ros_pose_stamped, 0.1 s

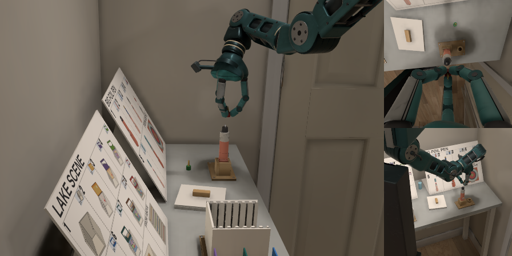R 542 -139 193, 0 0 -100, 8 -100 0, 8, tips 0 -12 152, 10 6 152, -13 7 152. Base. Camera -51 835 511, 56 -77 -31, -80 -60 3
pose: {position: {x: 0.5415, y: -0.1391, z: 0.1933}, orientation: {x: 0.999, y: 0.038, z: 0.002, w: 0.000}}
gripper: {position: 0.0084}
thumb: {thumb_x: 0.0000, thumb_y: -0.0117, thumb_z: 0.1519}
index: {index_x: 0.0097, index_y: 0.0056, index_z: 0.1521}
middle: {middle_x: -0.0127, middle_y: 0.0073, middle_z: 0.1517}
base: {forward: 0.0000, left: 0.0000, turn_left: 0.000}

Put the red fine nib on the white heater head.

pose: {position: {x: 0.5425, y: -0.1394, z: 0.1927}, orientation: {x: 0.999, y: 0.038, z: 0.002, w: 0.000}}
gripper: {position: 0.0000}
thumb: {thumb_x: 0.0000, thumb_y: -0.0021, thumb_z: 0.1471}
index: {index_x: -0.0029, index_y: -0.0010, index_z: 0.1447}
middle: {middle_x: -0.0007, middle_y: -0.0027, middle_z: 0.1442}
base: {forward: -0.0005, left: 0.0000, turn_left: 0.001}
